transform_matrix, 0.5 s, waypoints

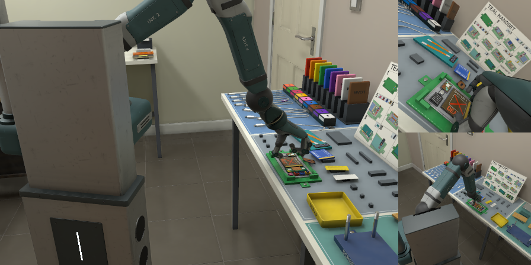R 283 -489 32, 5 1 -100, 32 -95 0, 35, tips 15 12 111, 15 81 112, 7 43 74. Base. Camera -832 -452 573, 90 20 -38, 21 -98 -3
matrix: 0.946 0.321 0.049 0.283 0.321 -0.947 0.015 -0.489 0.052 0.002 -0.999 0.032; gripper: 0.035; thumb: 0.015 0.012 0.111; index: 0.015 0.081 0.112; middle: 0.007 0.043 0.074
base: 0.000 0.000 0.000

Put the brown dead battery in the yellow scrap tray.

matrix: 0.945 0.323 0.050 0.283 0.323 -0.946 0.016 -0.490 0.053 0.001 -0.999 0.011; middle: 0.007 0.043 0.073
